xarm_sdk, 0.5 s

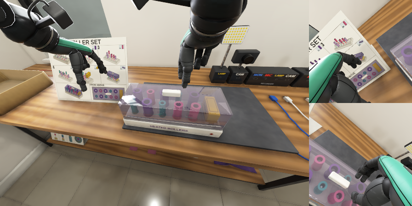R 498 -9 201, -1 1 -100, 100 4 -1, 28, tips 15 25 124, 24 69 125, 6 68 125, -10 40 65, -22 40 58. L 503 292 188, 1 0 -100, -100 1 -1, 96, tips 15 8 124, 24 -103 125, 6 -103 125, -10 -40 66, -21 -39 60. Base. Camera 230 18 357, 71 17 -69, 18 -98 -6
right.set_servo_cartesian([498.2, -8.5, 201.3, -179.6, -0.8, 92.1])
right.set_gripper_position(249)
right.move_thumb(15.2, 25.1, 124.2)
right.move_index(23.7, 68.6, 125.2)
right.move_middle(6.5, 68.0, 125.3)
right.move_ring(-9.7, 40.4, 64.8)
right.move_little(-21.6, 39.7, 57.9)
left.set_servo_cartesian([502.7, 292.5, 187.7, -179.4, 0.3, -90.8])
left.set_gripper_position(849)
left.move_thumb(15.5, 8.3, 123.9)
left.move_index(23.7, -102.5, 125.0)
left.move_middle(5.8, -102.6, 125.1)
left.move_ring(-10.2, -40.2, 66.3)
left.move_little(-21.1, -39.4, 59.6)
base.move(0.0, 0.0, 0.0)

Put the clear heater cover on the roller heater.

right.set_servo_cartesian([488.3, -38.4, 236.3, -179.4, -0.7, 92.1])
right.set_gripper_position(254)
right.move_thumb(15.0, 25.2, 124.1)
right.move_middle(6.4, 68.1, 125.3)
right.move_ring(-9.7, 40.4, 64.9)
right.move_little(-20.8, 38.7, 59.9)
left.set_servo_cartesian([502.8, 292.4, 187.6, -179.4, 0.3, -90.7])
left.set_gripper_position(848)
left.move_index(23.6, -102.5, 125.0)
left.move_middle(5.8, -102.8, 125.1)
left.move_ring(-10.2, -39.9, 65.5)
left.move_little(-20.8, -39.4, 59.7)
base.move(0.1, -0.1, 0.0)
